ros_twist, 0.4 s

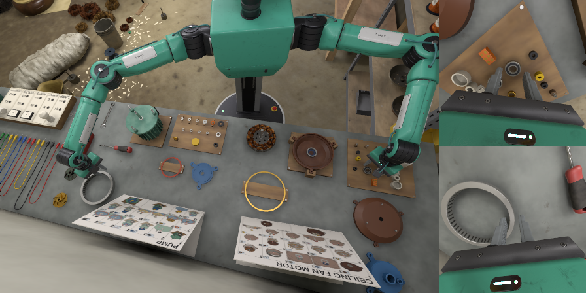R 583 -745 847, -1 0 -100, -86 52 1, 24. L 581 513 827, 0 1 -100, -83 -55 0, 41. Base. Camera 864 -38 1810, -38 -11 -92, -2 99 -12

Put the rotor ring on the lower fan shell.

right_twist: {linear: {x: 0.000, y: 0.000, z: 0.000}, angular: {x: 0.00, y: 0.00, z: 0.00}}
right_gripper: {position: 0.024}
left_twist: {linear: {x: 0.002, y: -0.004, z: -0.045}, angular: {x: -0.04, y: 0.00, z: 0.00}}
left_gripper: {position: 0.041}
cmd_vel: {linear: {x: 0.000, y: 0.000}, angular: {z: 0.000}}
